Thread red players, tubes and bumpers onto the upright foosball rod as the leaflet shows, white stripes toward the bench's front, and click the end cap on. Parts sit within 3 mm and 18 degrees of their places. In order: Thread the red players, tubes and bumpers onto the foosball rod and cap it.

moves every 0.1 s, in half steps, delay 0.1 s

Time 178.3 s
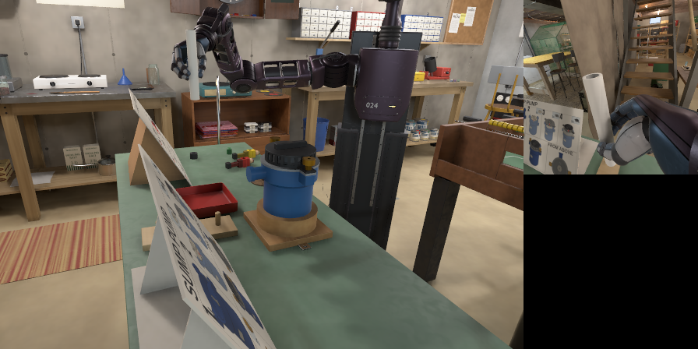C522 R460517453528570435408500460015t512525604i520553605m505553605r492536547l482535542e484527544

B484496456
B481495448
B478495440
B476495434
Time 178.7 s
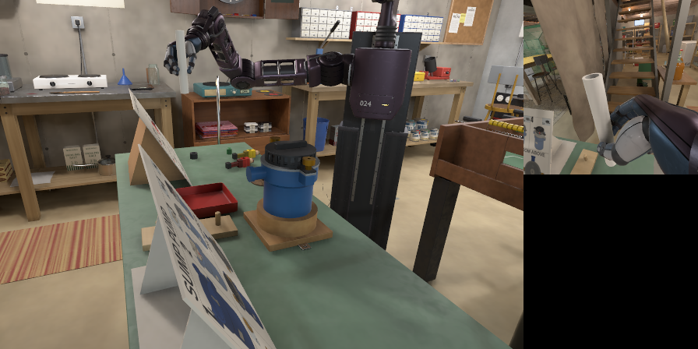C522 R448517478520570432404500472015t512525604i520553605m505553605r492536547l482535542e484527566

R504498500 B474494427
B472494423
B471494419
B470494418
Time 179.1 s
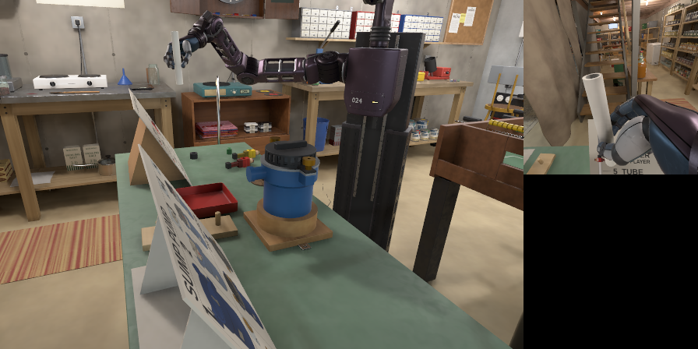C522 R436517523505570429400500492015t512525604i520553605m505553605r492536547l482535542e489527602

B470493417
B470493418
B471494420
B472494423
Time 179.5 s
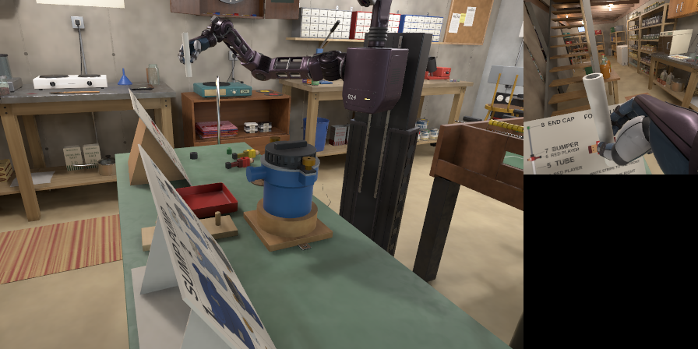C522 R434517578488570430401500517015t512525604i520553605m505553605r492536547l482535542e504527641

B475495428
B476495433
B479495441
B481495449
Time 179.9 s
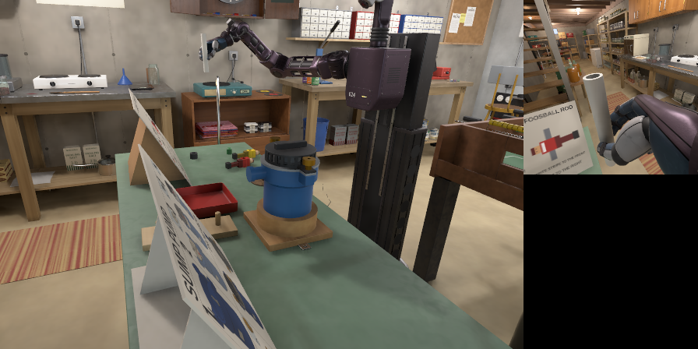C522 R443517626473570434407500537015t512525604i520553605m505553605r492536547l482535542e525527672

B485496458
B488497467
B492498476
B495499486
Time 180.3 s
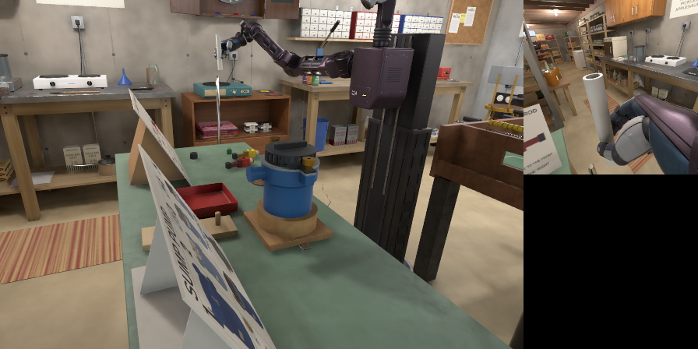C522 R454517653465570438413500549015t512525604i520553605m505553605r492536547l482535542e541527688

hold
hold
hold
hold
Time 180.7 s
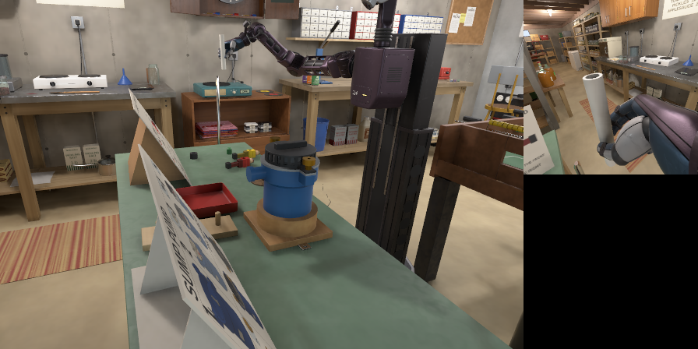C522 R456517658463570439414500551015t512525604i520553605m505553605r492536547l482535542e544527691

R502498499
hold
hold
R496498480t501510498i499494498
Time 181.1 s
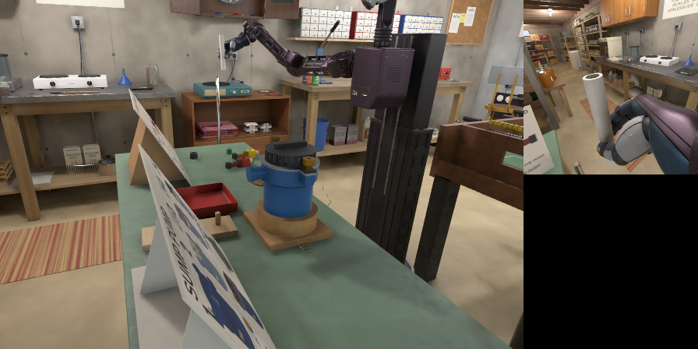C522 R456517658463570439414500551015t512525604i520553605m505553605r492536547l482535542e544527691

R491498461499500503500e490498491
R487500447497500503500
R488500444498500505500
R489504446496500506500
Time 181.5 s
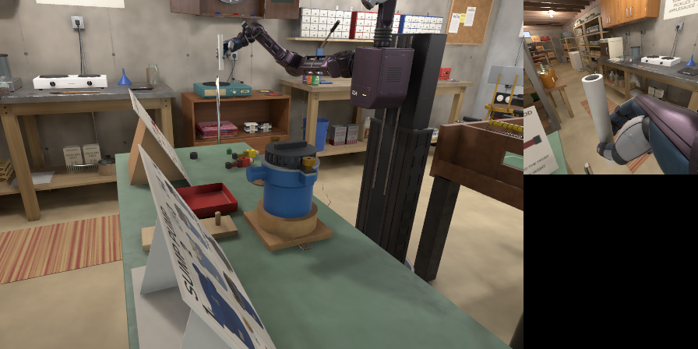C522 R454517652462569438414499551016t512525604i520552605m505553605r492536547l482535542e542527689

R490508452496500506500
R494518468498500505500
R497526482
R501530493
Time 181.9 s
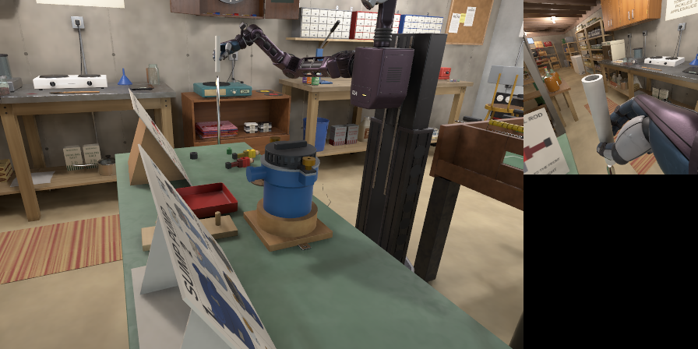C522 R452519643460566437414497551016t512525604i520552605m505553605r492536547l482535542e539529686

R503530497
R504532499
R502536499
R502548499
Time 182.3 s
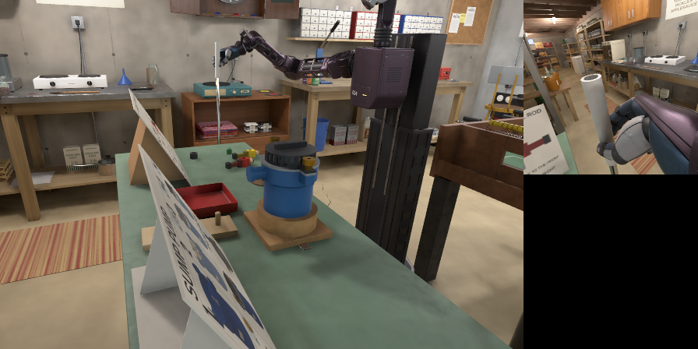C522 R452525642460566437414497551016t512525604i520552605m505553605r492536547l482535542e541531687

R502566499e517522510
R502588499
R501602497
R501612497
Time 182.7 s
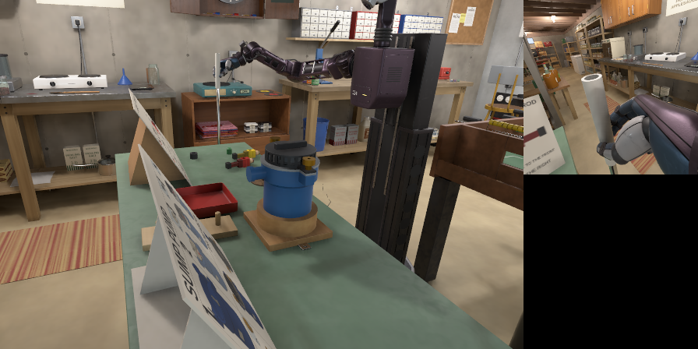C522 R452536642460566437414497551016t512525604i520552605m505553605r492536547l482535542e545535690

R502614499
R504614499
R504614499
R501614497
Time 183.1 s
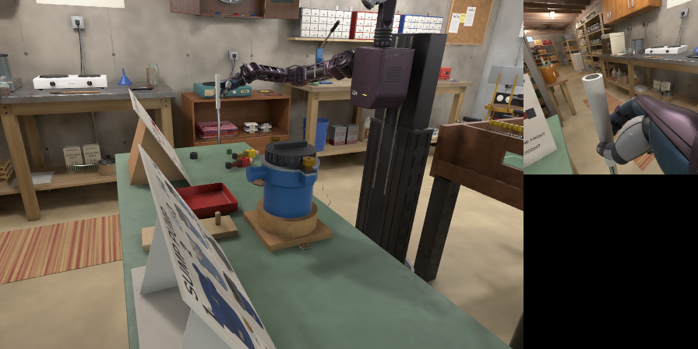C522 R452561642460566437414497551016t513525605i520552605m505553605r492536547l482535542e548541691

R501612497
R501614497
R504614499
R502614499
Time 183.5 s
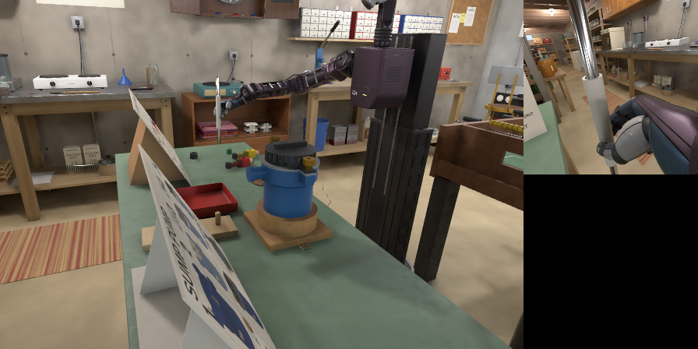C522 R451584642460566437414497551015t513525605i520552605m505553605r492536547l482535542e550551688

R502612499
R501612497
R501612497
R501604497e495552444
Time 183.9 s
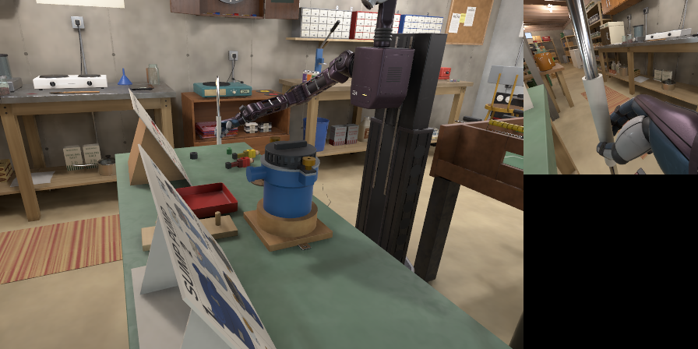C522 R452608642460566436414497551015t513525605i520552605m505553605r492536547l482535542e551563680

R502596499e490542444
R502578499e483526453
R502558499e478508461
R502538499e480500471
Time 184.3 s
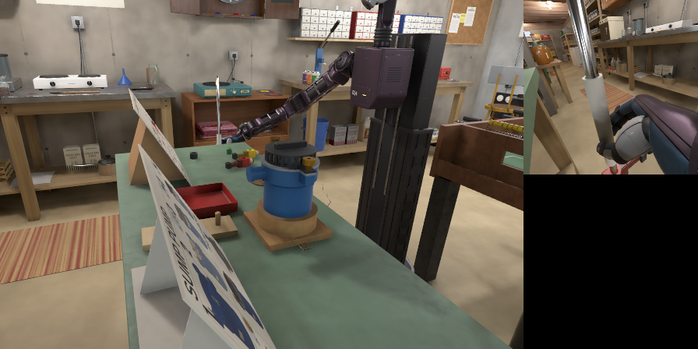C522 R452627642460566436414497551015t513525604i520553605m505553605r492536547l482535542e549571669

R502524499e484500481
R501512497
hold
R502498499
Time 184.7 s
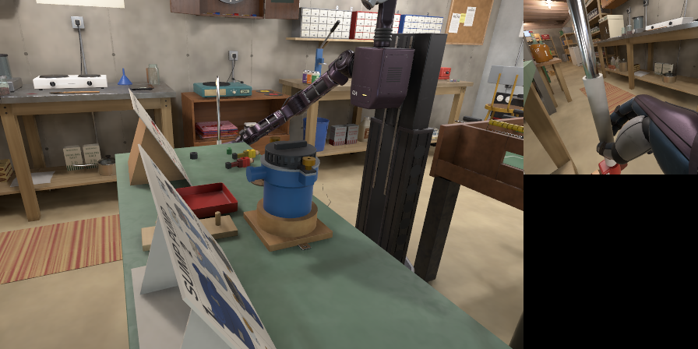C522 R452634642460566437414497551015t513525604i520553605m505553605r492536547l482535542e546571665

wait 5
R503496501
hold
R502498499
hold
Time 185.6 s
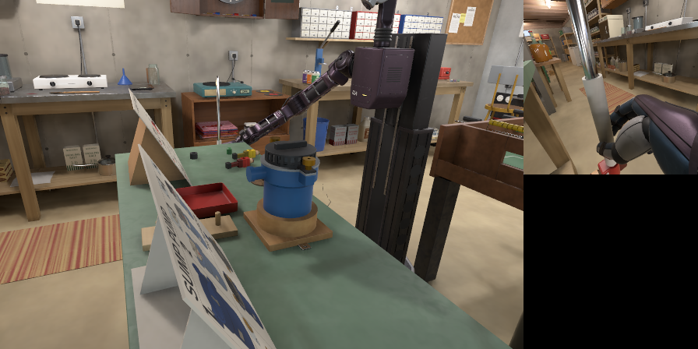C522 R452634642460566437414497551015t513525605i520553605m505553605r492536547l482535542e546571665

hold
Rt500505498i500497499m500498499
Rt501500500i500499500m500499500
Rt500498500i500502500m500502500
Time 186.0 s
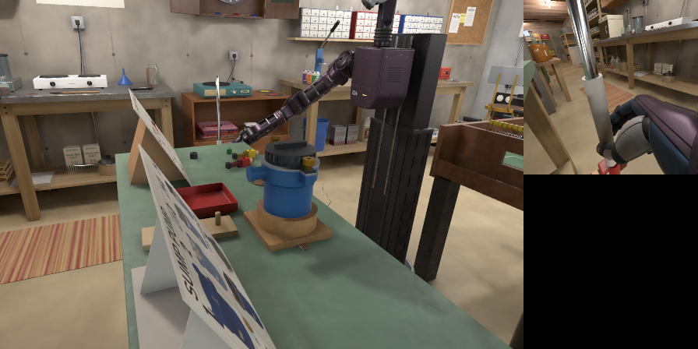C522 R452634642460566437414497551016t513524604i520553605m505553605r492536547l482535542e546571665

Rt500496500i500505500m500504500
Rt500490500i500511500m500511500r500500501l500500501
Rt500483499i500517500m500517500r500498505l500498504
Rt500487500r500499504l500499503
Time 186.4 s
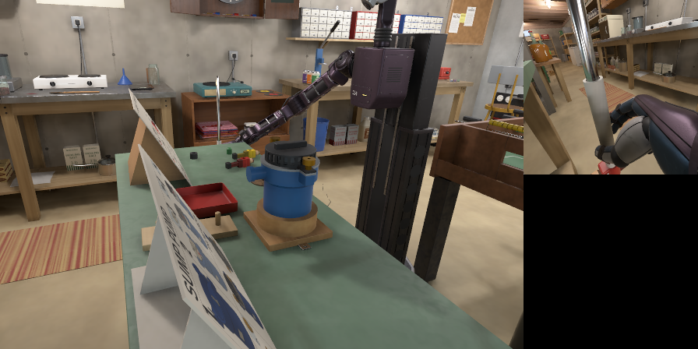C522 R452634642460566437414497551025t513520605i520557605m505557605r492536547l482535543e546571665

Rm500508500r500499506l501498505
Ri500503500r500499504
Rr500499504l501499503
Rr500500502
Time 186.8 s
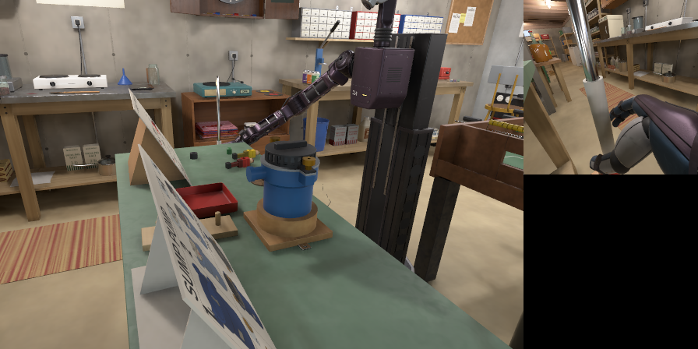C522 R452634642460566437414497551052t513507605i520571605m505571605r492534554l482533548e546571665

Rl500500501
Rr500500501l500500501
hold
R509492507
R521482520
R534460525499498498500
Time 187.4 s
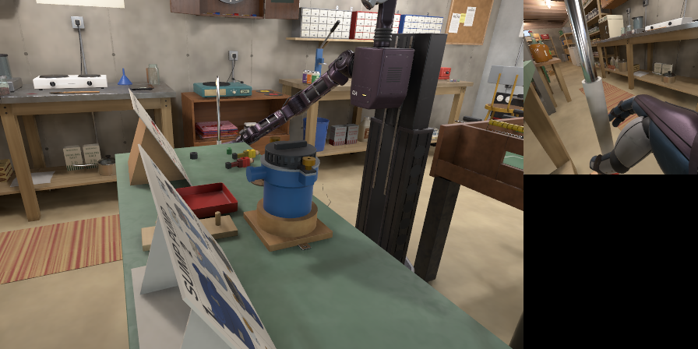C522 R452633643460566437414497551052t513507605i520572605m505571605r492534555l482533550e546571666

R546432523500496500500
R551408508500494500500e569486576
R549396493500492500500e562484564
R545392478500490500500e546474555
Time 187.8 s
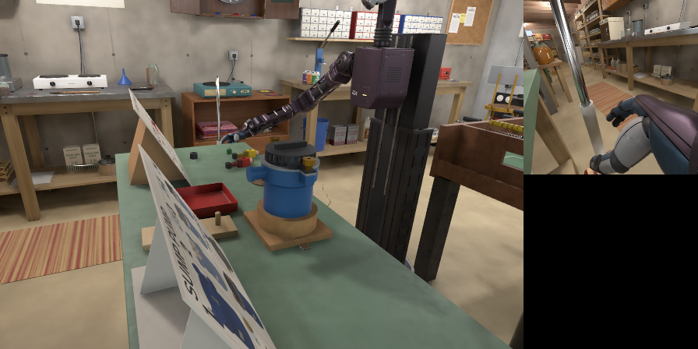C522 R461619647462567436413497549052t513507605i520572605m505571605r492534555l482533550e558570679

R539394469500490500500
R535398462500490500500
R530396458500488500500
R526396453500488500500
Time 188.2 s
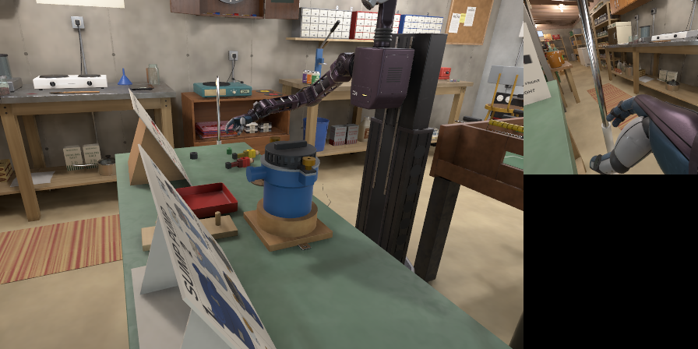C522 R469598641466567434410497544052t513507605i520572605m505571605r492534555l482533550e565564689

R524396452499488498500
R519398449499490498500
R514398449500488500500
R511398446500488500500
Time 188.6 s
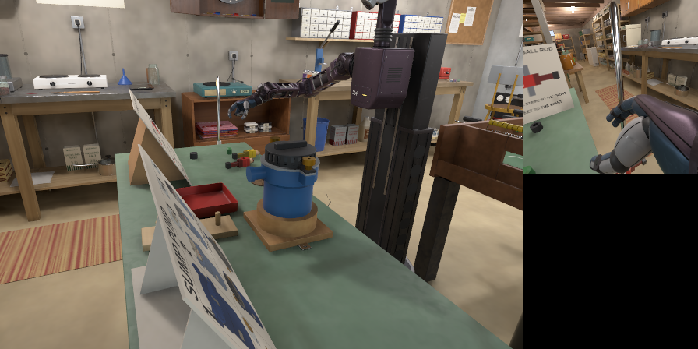C522 R473577632471567432407497537052t513507605i520572605m505571605r492534555l482533550e562554694

R508398445500488500500
R502398441500486500500
R496400441500486500500
R489404440500486500500
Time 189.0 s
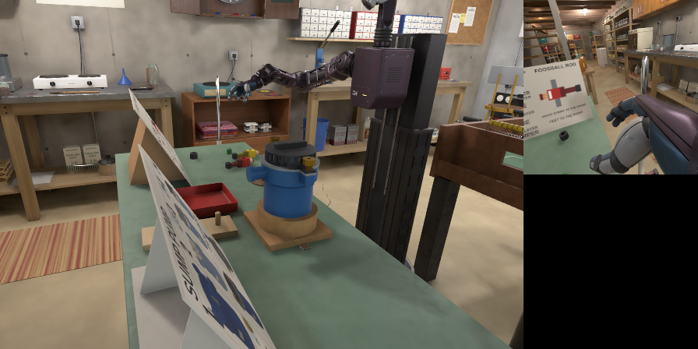C522 R474557621477568430404497529052t513507605i520572605m505571605r492534555l482533550e554548693

R480404439502484499500
R475414443502484499500
R470426452500486500500
R472444462500488500500e454480456
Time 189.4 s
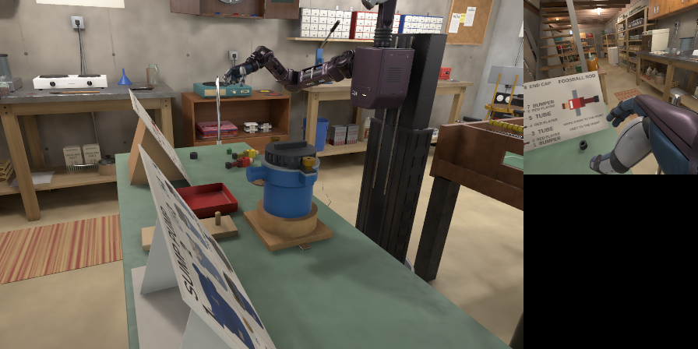C522 R470539610484569429402498519052t513507605i520572605m505571605r492534555l482533550e541546682

R476462473501492502500e471474475
R485478484501496502500e486480491
R493490494e495490498
Re501498502
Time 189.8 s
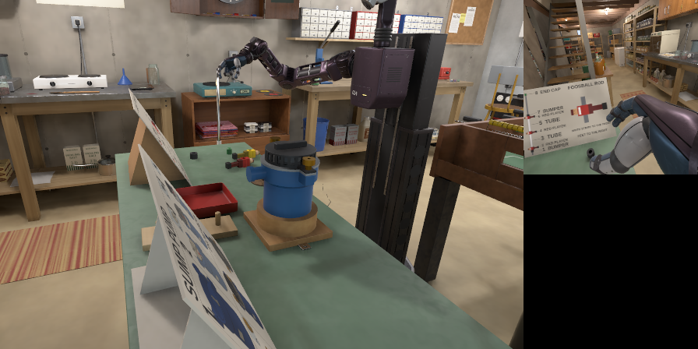C522 R466533605488569428401497514052t513507605i520572605m505571605r492534555l482533550e533541675

hold
hold
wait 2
R504498494497498499500
R506500489495496498500
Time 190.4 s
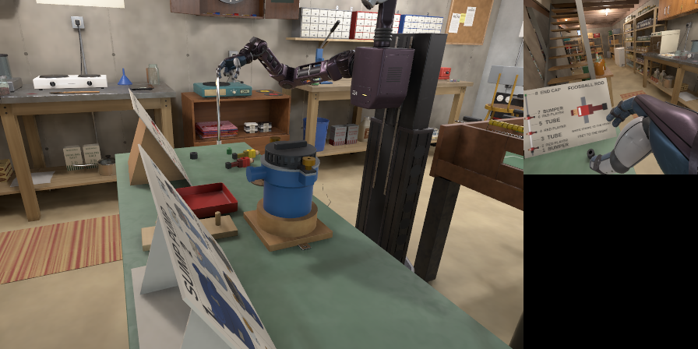C522 R466532605488569428401497514052t513507605i520572605m505571605r492534555l482533550e533541675

R511500478489494494500e500500500
R515502468485492489500e501500502
R520500460479490485500e497496499
R526500451473488481500e499504496
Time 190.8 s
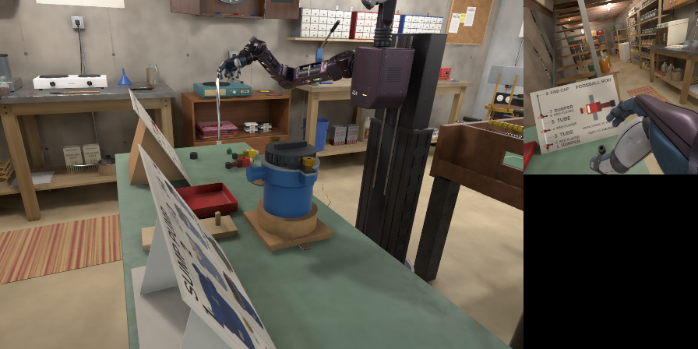C522 R468533600495563422401504509052t513507605i520572605m505571605r492534555l482533550e533541675

R531496442464486475500e498504494
R538496438460486471500e498504494
R540490434455486464500e495500493
R540484434452486457500e494502491
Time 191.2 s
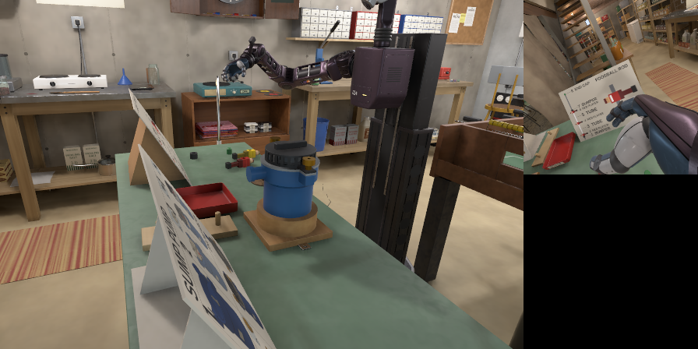C522 R475532588512541410403523497052t513507605i520572605m505571605r492534555l482533550e532541674

R539478437445486449500e494502490
R536474440442488441500e496506491
R530472447441492433500e493502488
R519468451440494425500e493502488
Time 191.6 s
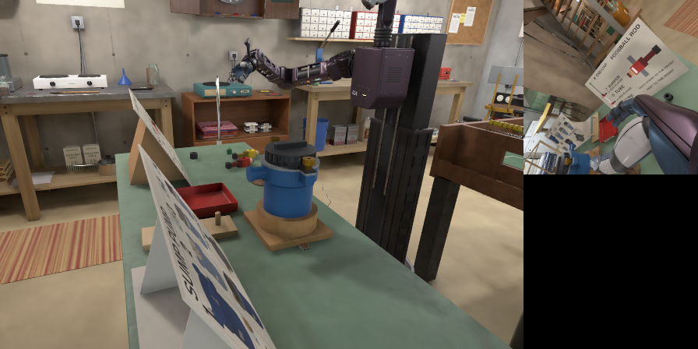C522 R483526576528497404418552475052t513507605i520572605m505571605r492534555l482533550e531542672

R505470459439498417500e492504486
R489476468439502408500e495506487
R473488476443508400500e494506485
R457502483444512393500e494504485
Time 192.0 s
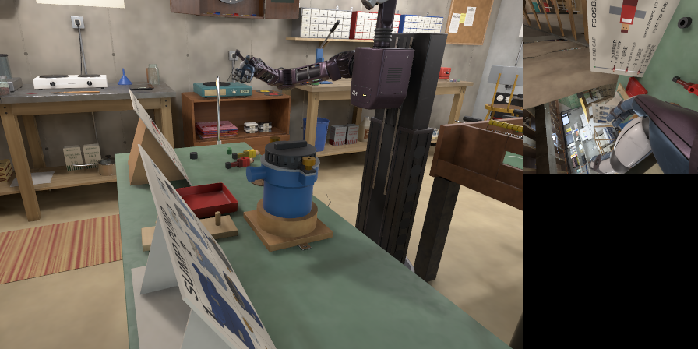C522 R482519569510446416458574447052t513507605i520572605m505571605r492534555l482533550e529542669

R444524488447518388500e494506485
R433550494451522382500e492500486
R431580500455528378500
R434610507463534375500
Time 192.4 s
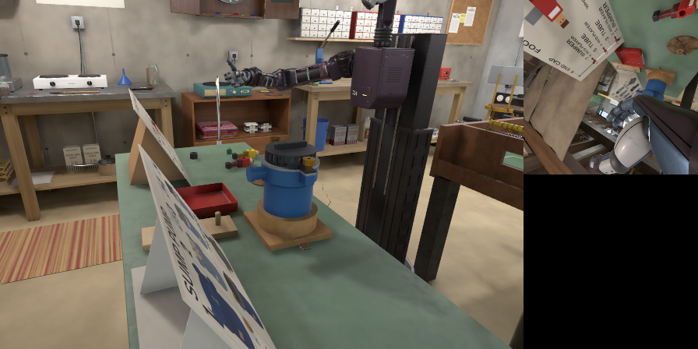C522 R468525568450436442507564423052t513507605i520572605m505571605r492534555l482533550e528543665

R445636513468538371500
R461650520474542377500e492496486
R475650529482548384500e491496484
R488630539491548396500e490490485
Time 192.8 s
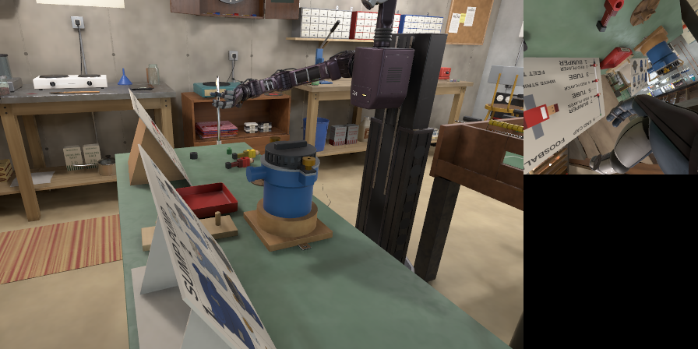C522 R455555572404494472525529408052t513507605i520572605m505571605r492534555l482533550e526543662

R493600546497544411500e490480491
R499572546499538423500e490478491
R506550543501532428500e491476493
R519536536500526431500e491474493
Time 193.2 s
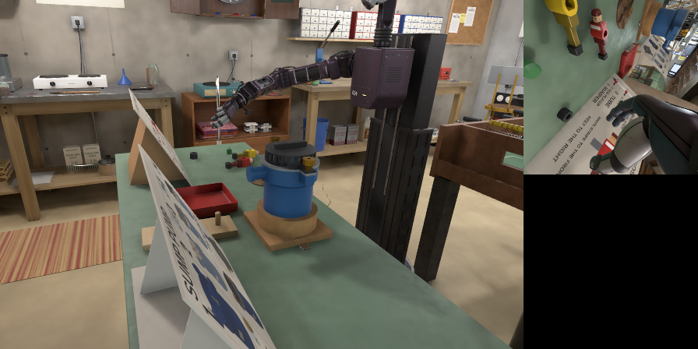C522 R454576582414551500510516402052t513507605i520572605m505571605r492534555l482533550e525541660

R530528527499520434500e491472495
R540518520497516434500e491474493
R548510513496512435500e493478494
R556504510496510435500e493476492
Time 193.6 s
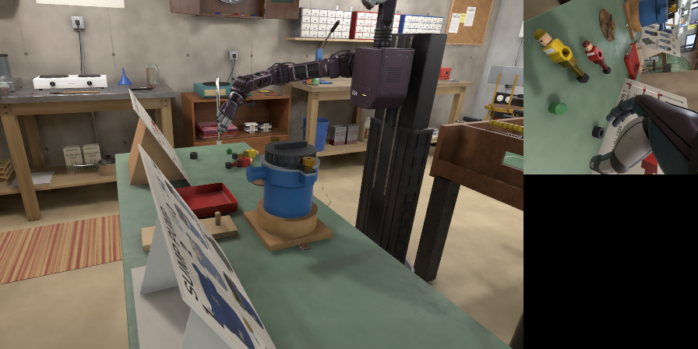C522 R461582588446584509503513401052t513507605i520572605m505571605r492534555l482533550e523535658

R559502509496508435500e492476490
R562498510496508437500e493478492
R563494512497506439500e496482495
R561490512498506441500e495482493
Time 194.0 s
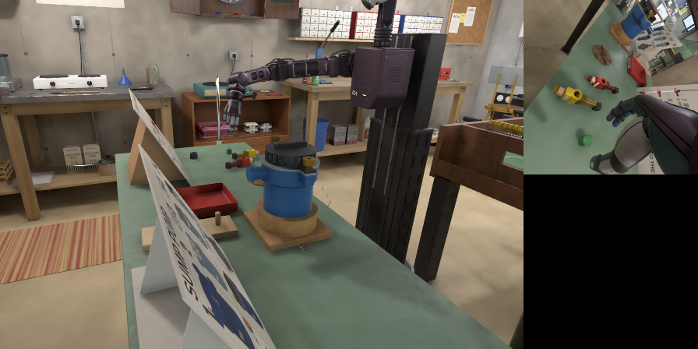C522 R474584590488599509502509400052t513507605i520572605m505571605r492534555l482533550e522531657

R556484512497504445500e499486496
R551478510497504449500e495486493
R543474506496504457500e499490498
R536472505493502462500e499490498
